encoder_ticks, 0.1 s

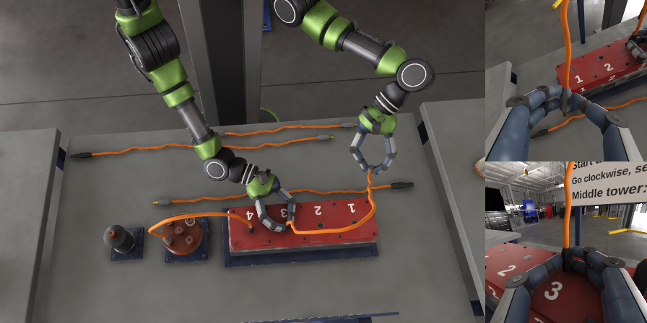R joints -32 12 39 130 -46 -53, 553 129 132, 90 43 -6, 43 -90 5, 10, tips 0 -13 144, 12 15 146, -12 15 146. L joints 43 -12 107 46 -104 10, 444 350 204, 75 -8 -65, -35 -89 -30, 10, tips 0 13 143, 12 -14 145, -12 -14 145. Torso joints 809. Base. Camera 780 28 1040, -41 0 -91, 6 100 -3
1683,2186,2491,3528,1526,1442,10,0,-13,144,12,15,146,-12,15,146,2541,1914,3268,2573,865,2158,10,0,13,143,12,-14,145,-12,-14,145,809,0,0,2048

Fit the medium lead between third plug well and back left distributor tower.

1682,2168,2530,3506,1547,1478,0,0,14,129,12,-8,136,-12,-8,136,2541,1915,3268,2573,864,2160,0,0,-8,133,12,7,135,-12,7,135,809,0,0,2048
